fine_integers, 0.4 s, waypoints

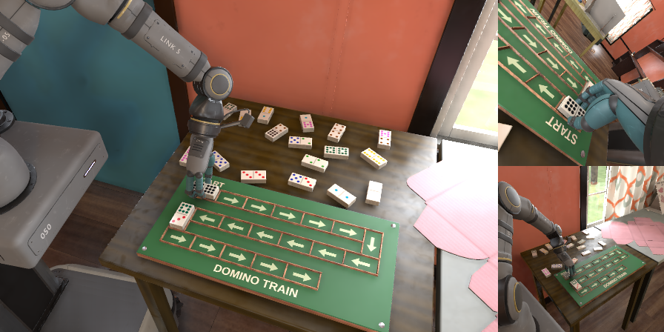R 398 155 32, 0 0 -100, -17 -99 0, 23, tips 13 21 104, 18 56 106, 3 57 105. Base. Camera 610 -351 637, -15 69 -71, 98 20 -2
39803,15454,3241,31294,-2684,12,2313,1258,2118,10434,1833,5645,10563,311,5737,10545,0,0,0

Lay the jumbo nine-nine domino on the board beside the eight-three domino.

39769,15427,3159,31301,-2598,11,2651,1357,1999,10441,1797,5918,10602,308,5965,10542,-1,-9,-4
